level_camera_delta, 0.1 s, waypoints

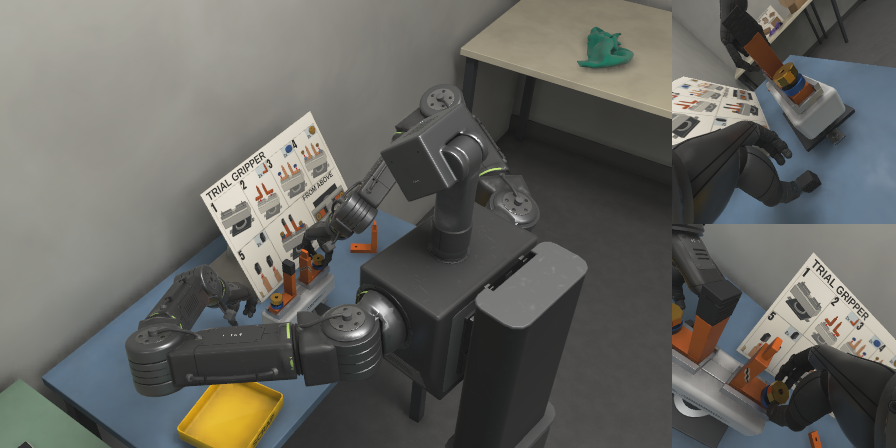R -46 1133 1208, 0 100 -1, -75 1 66, 26, tips 13 20 104, 21 59 105, 5 59 104, -8 35 48, -18 35 43. L -216 1209 1099, 0 100 0, -58 0 -81, 28, tips 12 -19 104, 20 -60 105, 6 -59 105, -8 -34 55, -18 -33 49. Base. Camera 2035, 0 65 76, 100 1 0

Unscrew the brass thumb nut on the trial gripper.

R499499500502578500501t500499500i500500500m500499500r500500501l500500501 L499500499499499500499t500500500i500500500m500500500r500500500l500500499 B500500500
